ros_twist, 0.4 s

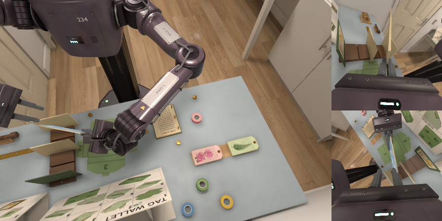R 482 -69 300, -20 38 -90, 91 -28 -31, 28. L 490 34 163, -33 -83 -44, -92 18 35, 3. Base. Camera 768 359 849, -47 -4 -88, -1 100 -4

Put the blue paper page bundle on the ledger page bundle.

right_twist: {linear: {x: 0.004, y: 0.001, z: -0.039}, angular: {x: 0.02, y: -0.11, z: -0.01}}
right_gripper: {position: 0.028}
left_twist: {linear: {x: -0.030, y: 0.017, z: -0.028}, angular: {x: -0.10, y: -0.17, z: -0.18}}
left_gripper: {position: 0.000}
cmd_vel: {linear: {x: 0.000, y: 0.000}, angular: {z: 0.000}}
